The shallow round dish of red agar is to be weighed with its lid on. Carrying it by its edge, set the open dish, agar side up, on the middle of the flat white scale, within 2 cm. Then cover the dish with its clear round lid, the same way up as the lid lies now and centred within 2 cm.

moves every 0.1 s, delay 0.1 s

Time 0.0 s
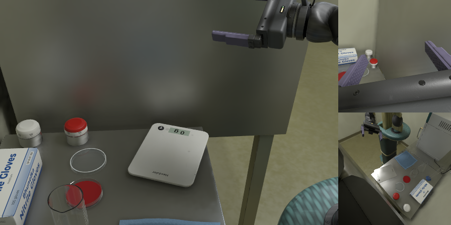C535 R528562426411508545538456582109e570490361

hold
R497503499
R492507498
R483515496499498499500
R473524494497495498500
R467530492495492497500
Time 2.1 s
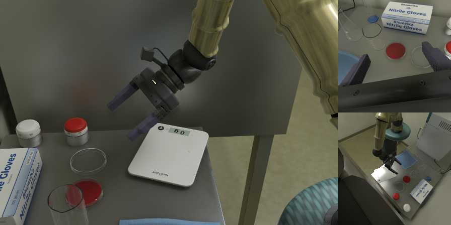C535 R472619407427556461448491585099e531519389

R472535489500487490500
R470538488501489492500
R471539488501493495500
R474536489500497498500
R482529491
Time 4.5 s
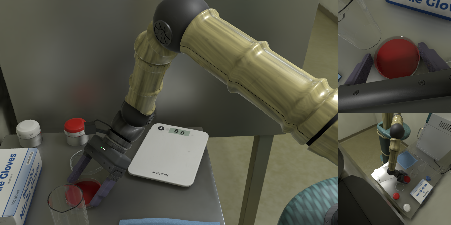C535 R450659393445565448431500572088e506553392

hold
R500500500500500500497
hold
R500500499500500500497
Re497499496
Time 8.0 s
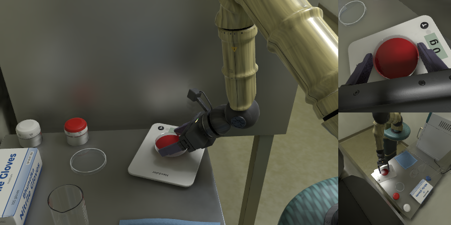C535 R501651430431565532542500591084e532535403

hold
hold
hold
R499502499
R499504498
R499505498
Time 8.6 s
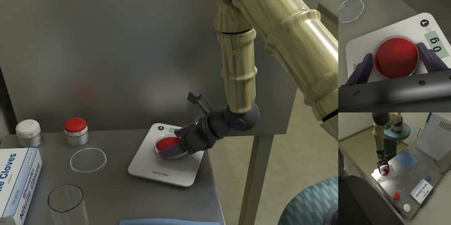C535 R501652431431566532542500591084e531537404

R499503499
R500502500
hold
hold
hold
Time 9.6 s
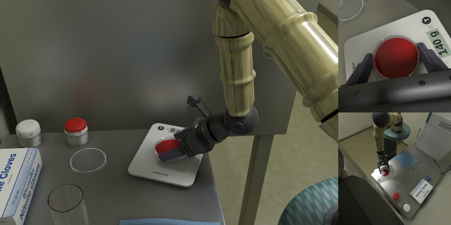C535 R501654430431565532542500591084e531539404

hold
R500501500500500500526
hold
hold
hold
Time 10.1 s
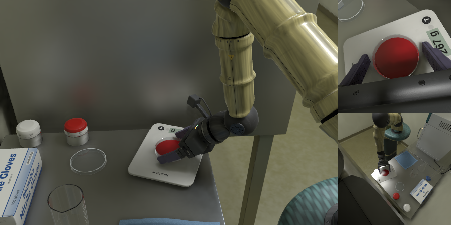C535 R501655430431565532542500591100e531539404

R500496500
R499489500
R493482498
R483477496
R471479493
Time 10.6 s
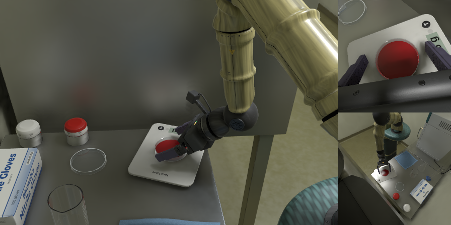C535 R501652430431565532542500591109e531535402

R459486490500498500500
R452493489500498501500
R450498489500498501500
R450501489500498501500
R450503489500498501500
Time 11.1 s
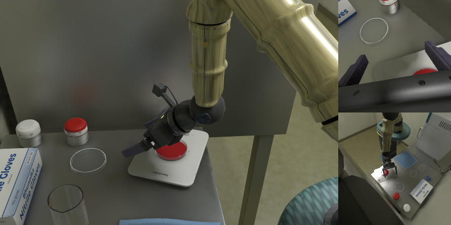C535 R480644425430565530540500592109e521530391

R453505491
R458507494
R468507498
R480508501
R490506503
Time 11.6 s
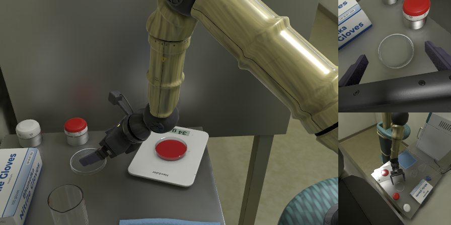C535 R455647421429564529538500593109e509535384

hold
R500500500
hold
hold
R497503501500500501497
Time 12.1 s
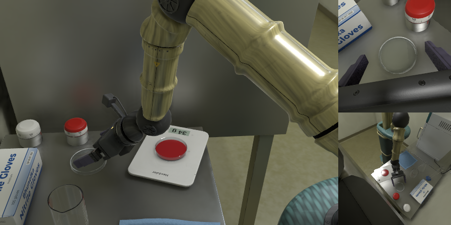C535 R451649422429564529538500593109e508537384

R494507502
R491513504500500500497
R489517504
R492517502500500500497
R497514501
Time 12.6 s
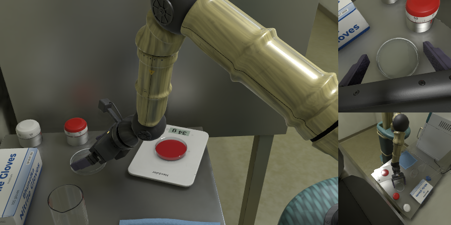C535 R447654423429564529538500593103e505543385

R500510501500500500497
R501507500
R501504500500500500497
hold
R500502499500500500497
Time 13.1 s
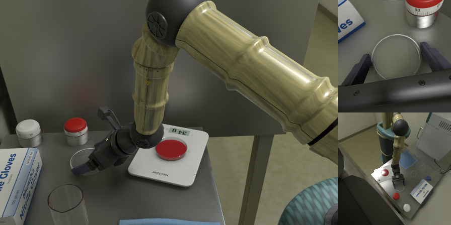C535 R447659424428564529538500593094e504548386

hold
R500501499499500499497
hold
hold
R500494498
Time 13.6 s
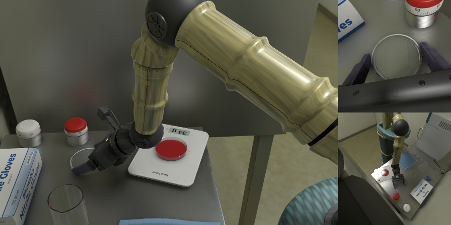C535 R447659424429564529538500593092e503548386

R502486497500500500497
R509476492
R518471486e513469494
R531474482499500498500e517467494
R543481483498501496500
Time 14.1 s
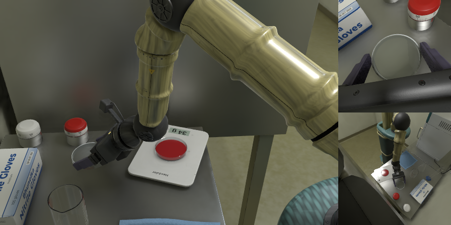C535 R451650420429564529538500593092e507538383

R549489493498504495500
R551494506497507495500
R551497518497509495500
R550499525498509496500
R548500526499508497500
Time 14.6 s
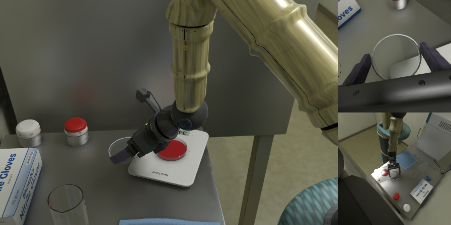C535 R477644419438571533547500588092e517526384

R546501525499507499500e524499520
R539504519500505500500e521503520
R529508512500503500500
R515510505
R505509501
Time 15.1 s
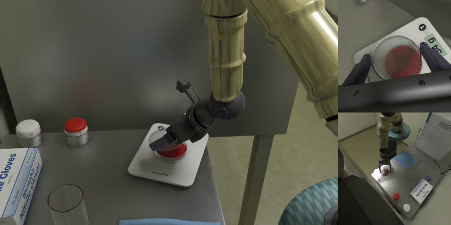C535 R498645430443572539556500583092e527527393

R501505500
R500502500
hold
hold
hold
hold
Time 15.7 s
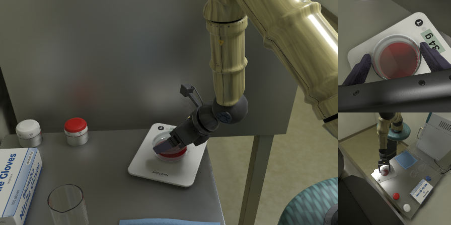C535 R500649431443573539556500583092e527529395

R501504500
R501507500
R503506499
R505503497
R505502497502500503500
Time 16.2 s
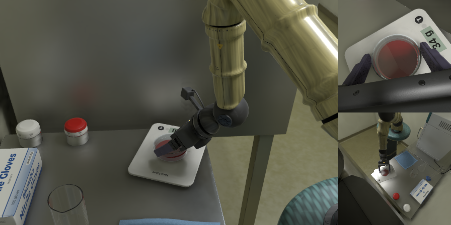C535 R501651430443573539556500583092e526531396

R503503499504500506500
R501504501505500507500
R500504501504500506500
hold
R500500500501500501500
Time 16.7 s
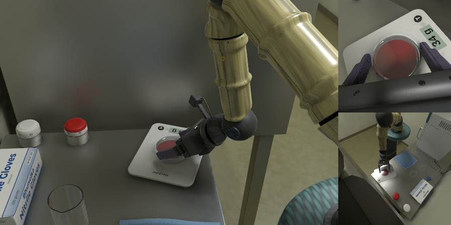C535 R502653430437564543556500583092e526538401

hold
hold
R500500499500500500517
hold
hold
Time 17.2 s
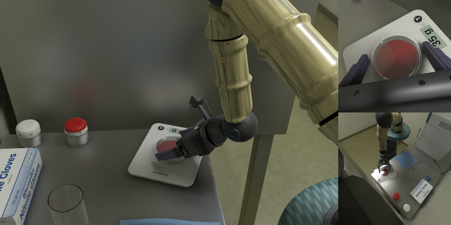C535 R502653430436564543556500583102e526538401

hold
R500499500
R500493500
R500485500
R500474500
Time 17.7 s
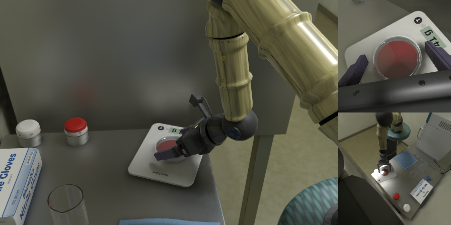C535 R502651430436564543556500583109e526537400

R500466500
R500462500
R500462500
R500471500
R500482500
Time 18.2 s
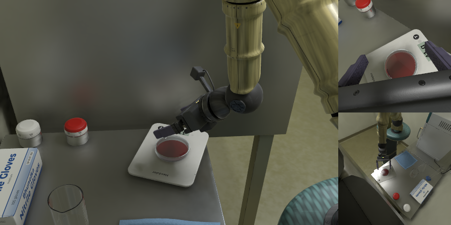C535 R502632430436564544557500582109e533520391

R500491501
hold
hold
hold
hold
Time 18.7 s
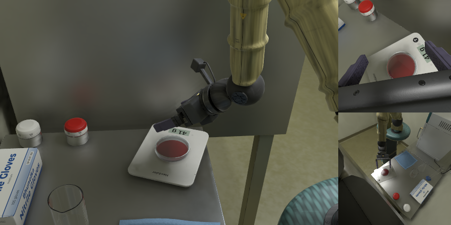C535 R502629430436564544557500582109e535515387

hold
hold
hold
hold
hold
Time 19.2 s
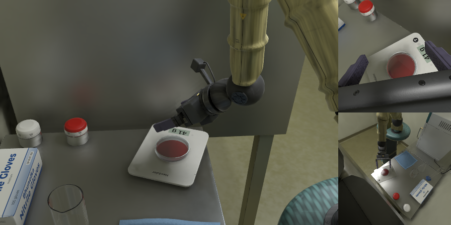C535 R502629430436564544557500582109e535515387

done
